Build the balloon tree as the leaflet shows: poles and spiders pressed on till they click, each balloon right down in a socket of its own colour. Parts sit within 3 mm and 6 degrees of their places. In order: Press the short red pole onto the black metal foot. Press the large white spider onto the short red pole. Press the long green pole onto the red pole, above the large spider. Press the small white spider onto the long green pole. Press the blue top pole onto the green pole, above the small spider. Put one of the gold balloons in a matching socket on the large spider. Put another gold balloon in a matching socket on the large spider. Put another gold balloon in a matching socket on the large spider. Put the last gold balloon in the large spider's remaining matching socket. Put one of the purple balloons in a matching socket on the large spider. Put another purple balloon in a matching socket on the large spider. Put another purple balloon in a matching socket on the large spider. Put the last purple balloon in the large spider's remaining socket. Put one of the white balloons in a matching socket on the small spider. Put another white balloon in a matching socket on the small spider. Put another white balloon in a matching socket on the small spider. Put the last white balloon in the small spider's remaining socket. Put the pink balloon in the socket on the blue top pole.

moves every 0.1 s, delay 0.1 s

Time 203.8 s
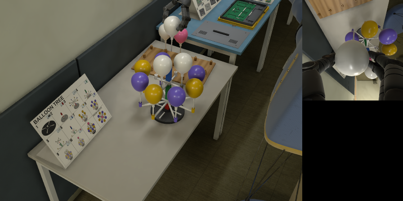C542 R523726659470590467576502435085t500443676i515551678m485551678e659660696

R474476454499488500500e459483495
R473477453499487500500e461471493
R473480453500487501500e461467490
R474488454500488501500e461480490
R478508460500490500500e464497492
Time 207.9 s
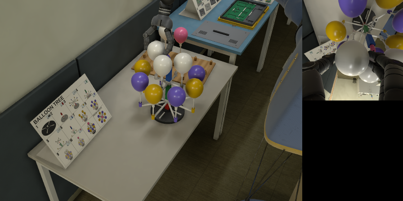C542 R505747628480589459591502460085t500443676i515551678m485551678e629660691

R500505499
R501503498
hold
hold
hold
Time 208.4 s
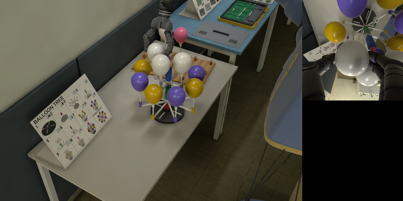C542 R505748628480589459591502460085t500443676i515551678m485551678e629660691

Rt500510500i500492500m500492500
R500499498t500503500i500497500m500497500
Rt500499500i500501500m500501500
R501496498t500498500i500502500m500502500
R501484499t500497500i500503500m500503500e500492499
R501471501t500496500i500504500m500504500e503486500
R503469511501502500500t500489500i500513500m500514500
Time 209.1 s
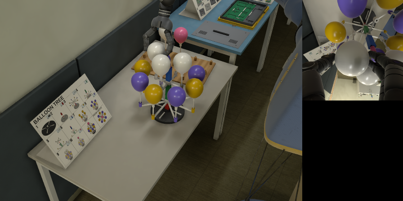C542 R505744628480589459591502460091t500440676i515554678m485553678e629657691

R505475524501504500500t500492500
R506490538500507500500t500496500m500509500
R507504548500510499500
R508514551500512499500
R507516550500513500500e523507505
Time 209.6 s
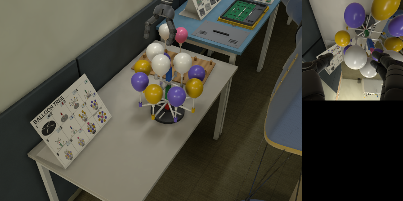C542 R508739647476589462586501449111t500432676i515566678m485566678e639658693

R508517548501513500500
R508516548501512500500
R507517548501512500500
R508518549501512500500
R507517549501513500500
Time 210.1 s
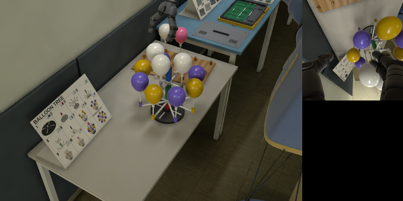C542 R511749674468589468572501431111t500432676i515566678m485566678e649662695

R507517549501513499500e509506502
R507517549501512499500
R507516549501512500500
R508517549501513500500
R508516549501513500500
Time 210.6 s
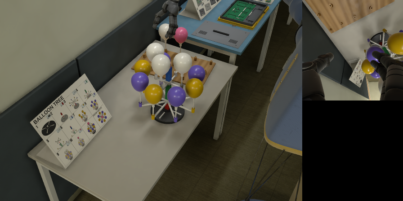C542 R515759701463590476555500416111t500432676i515566678m485566678e653666696

R508517548501513500500
R507516548501513500500e496505500
R507517548501512500500
R506516549501512500500
R507518549501513500500
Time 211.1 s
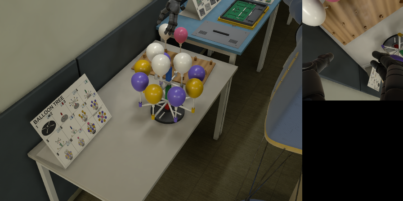C542 R519770731459590485533499406111t500432676i515566678m485566678e652669696

R507516549501513500500
R507517548501513500500
R506516547501512500500
R507515545501512499500
R505513540501511499500
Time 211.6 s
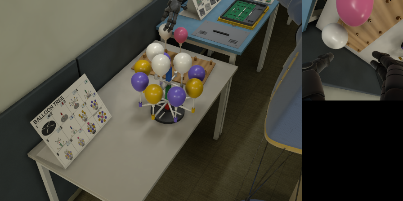C542 R522779756458590493513499401111t500432676i515566678m485566678e643675695

R504509529501508500500
R502505518502505500500
R501501509502503500500
hold
hold
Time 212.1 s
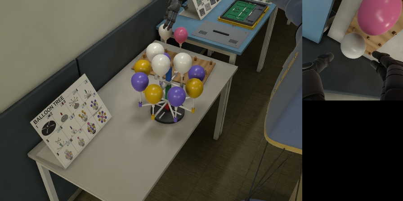C542 R523784768458591498503500400111t500432676i515566678m485566678e638677693

R501498497
R501499497t500506500i500496500m500496500
R500507497i500495500m500495500
R500516497
R500523497i500495500m500495500
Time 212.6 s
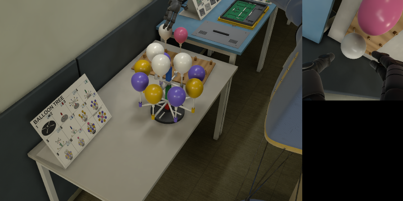C542 R523787768458591499503500400102t500438676i515562678m485562678e637679693

R500525498i500495500m500495500e485515495
R501523497t500501500i500495500m500495500
R501515498t500503500i500495500m500495500
R501508498t500504500i500495500m500495500
R501503498t500504500i500495500m500495500
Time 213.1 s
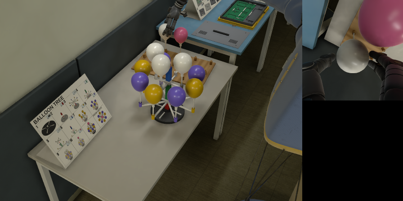C542 R523798768458591499503500400094t500440676i515556678m485556678e635684692

R501500498t500503500i500495500m500495500
Rt500503500i500495500m500495500
Rt500500501i500499500m500499500
Rt500505500i500497500m500497500
Rt500510500i500493500m500494500
R501498498t500513499i500491499m500491499
R501495498
R501491498t500513499i500489499m500489499
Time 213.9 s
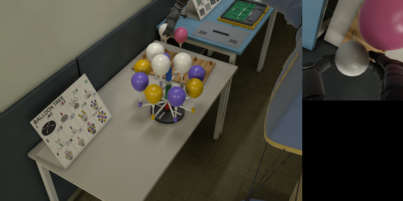C542 R523798768458591499503500400086t500444676i515552678m485551678e635684692

R501484498
R501476497
R502464491500499500500
R503456483500497500500
R503455471500492500500
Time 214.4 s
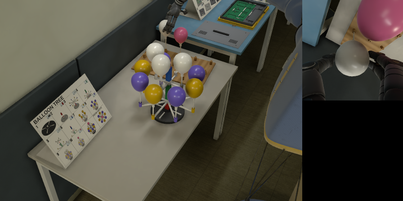C542 R523785765458591499504500400085t500444676i515552678m485551678e642677694

R503461460500489500500
R504468453499488500500
R504472449499487500500e517488503
R504474448499486500500e515490502
R504475448499486500500e512491500
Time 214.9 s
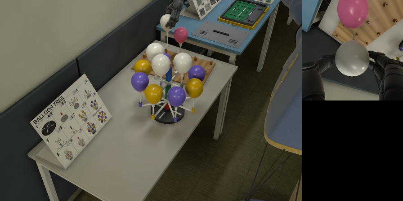C542 R525769744458590491523501403085t500444676i515552678m485551678e657669696

R504476448499487500500e512493502
R503473448499487501500
R505476447499487500500
R504474448499487500500
R503475448498486500500
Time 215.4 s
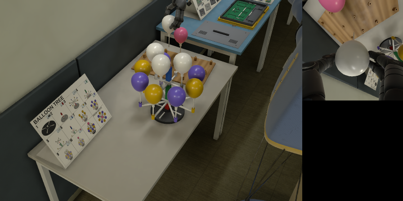C542 R527756717460590483544502410085t500444676i515552678m485551678e666665696

R503474448498486500500
R504475448499487500500e500491499
R504475448499487500500
R504474448499487500500
R504474447499486500500
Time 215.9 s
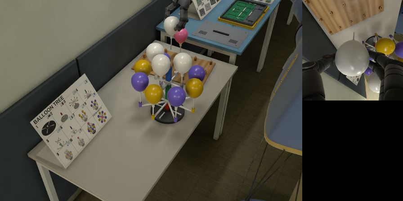C542 R529744691465590473564502423085t500444676i515552678m485551678e668661696

R503475447499486500500
R503475448499487499500
R503474448499487499500e489491500
R504475447499487500500e489489499
R504475447499487500500
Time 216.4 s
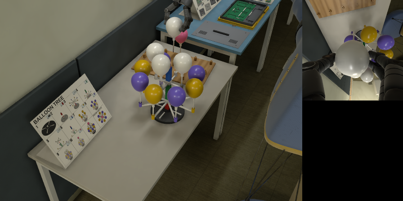C542 R531730661472590466581503442085t500444676i515552678m485551678e664656696

R504478447499487500500
R503490448499487500500
R503505451498488500500
R502523464498492499500e488507500
R502534479e496509501
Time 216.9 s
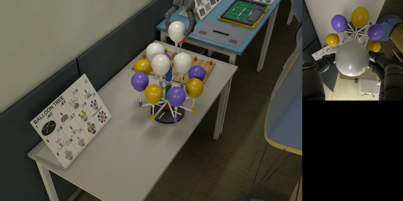C542 R533727638479589460591503458085t500444676i515552678m485551678e657655696

R501532490499499500500e499512501
R501523496e501511501
R501511498
hold
hold
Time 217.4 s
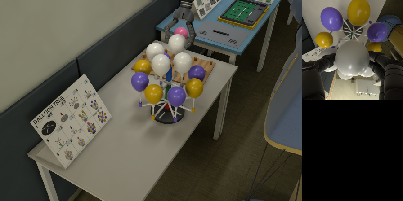C542 R533740635480589459592502460085t500444676i515552678m485551678e656659696

hold
hold
hold
R501500499
R500501498
R500501498
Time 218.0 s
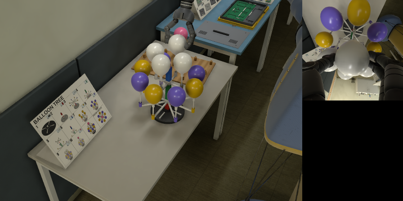C542 R533740635480589459592502460085t500444676i515552678m485551678e656659696

R500501498
hold
hold
R501498499
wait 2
R501499499
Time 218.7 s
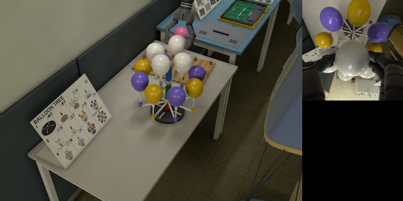C542 R533741635480589459592502460085t500444676i515552678m485551678e656659696

R501500499
R501502498
R500503497
R500504497
R500504498
R501502498
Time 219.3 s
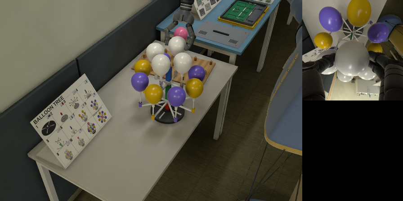C542 R533743635480589459592502460085t500444676i515552678m485551678e656660696

hold
hold
hold
R500503499
R500508499
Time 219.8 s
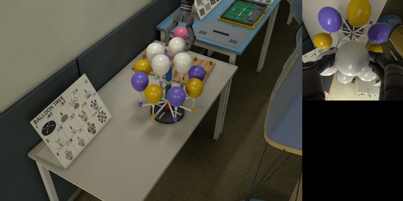C542 R533744635480589459592502460085t500444676i515552678m485551678e656660696

R501510499
R501508498
R501505498
R501502498
R501501499
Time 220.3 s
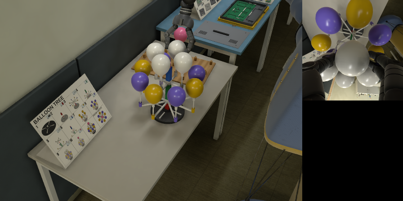C542 R533748635480589459592502460085t500444676i515552678m485551678e656662696

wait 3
Rt500508500i500493500m500493500
R501500498t500502500i500498500m500498500
R501499498t500499500i500501500m500501500
R500496498t500498500i500503500m500503500
R500484498t500497500i500504500m500504500
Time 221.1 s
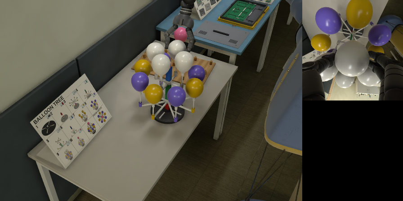C542 R533748635480589459592502460089t500442676i515553678m485553678e656662696

R501471501t500495500i500507500m500507500
R503469513501502500500t500489500i500512500m500513500e509488500
R506478527501505500500t500492500
R507493540500508500500t500496500
R508508548500510499500m500502500
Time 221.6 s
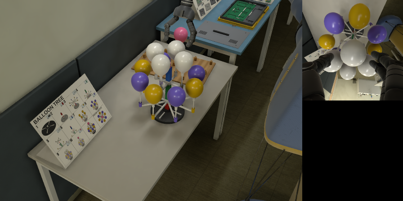C542 R534737643478589461589503455111t500432676i515565678m485566678e662659696

R507518551500512499500
R507521550500512500500
R507521550501512500500e521507501
R508520549501513499500
R507519549501513499500
